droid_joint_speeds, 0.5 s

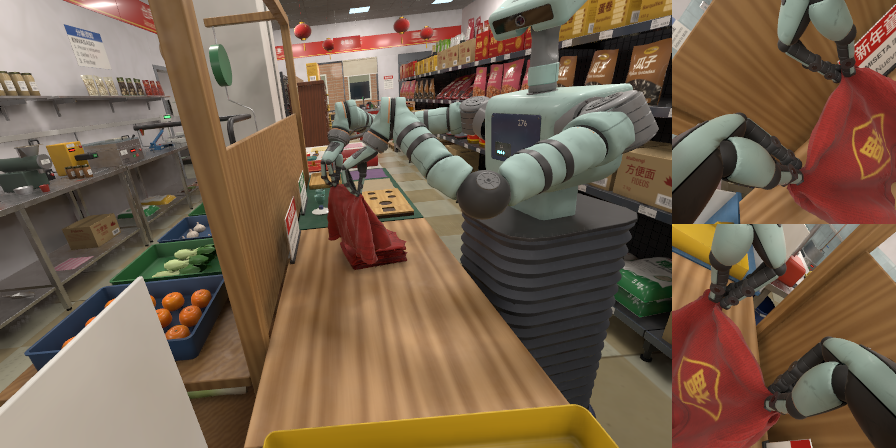R joints 77 49 -51 91 99 -83 40, 569 -108 1102, 0 0 -100, 77 64 0, 0, tips 12 30 105, 17 42 105, 3 42 105. L joints 72 21 -38 97 83 -133 104, 530 5 1102, 0 1 -100, -100 8 0, 0, tips 13 -32 106, 19 -42 106, 2 -39 106. Torso joints 296. Base. Camera 692 774 1333, -12 -92 -37, -98 17 -10

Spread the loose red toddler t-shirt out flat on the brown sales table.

[-0.03, 0.05, 0.02, 0.03, 0.01, 0.02, -0.02, 1.00, 0.000, 0.000, 0.000, 0.000, 0.000, 0.000, 0.000, 0.000, 0.000, 0.03, -0.04, -0.03, -0.03, 0.00, -0.02, 0.03, 1.00, 0.000, 0.000, 0.000, 0.000, 0.000, 0.000, 0.000, 0.000, 0.000, 0.000, 0.011, 0.258, 0.462]
